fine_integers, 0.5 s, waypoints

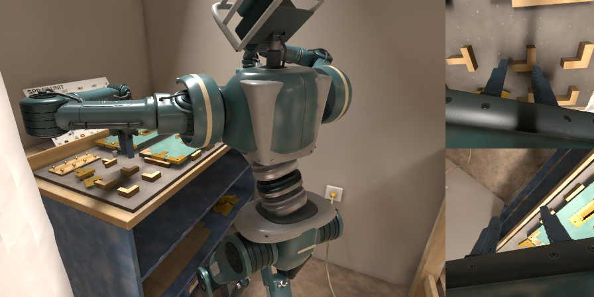R 359 -139 228, 0 0 -100, 0 100 0, 60. L 354 363 87, 0 0 -100, -94 -33 0, 37. Base. Camera -559 440 461, 83 -41 -39, -44 -90 -1
35898,-13857,22783,44,-31389,57,6031,35420,36255,8716,-25623,18136,-30,3702,0,0,0

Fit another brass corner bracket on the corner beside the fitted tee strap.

35905,-13882,22753,43,-31391,70,6031,33114,46548,8018,-23626,20701,54,3702,19,-6,-3
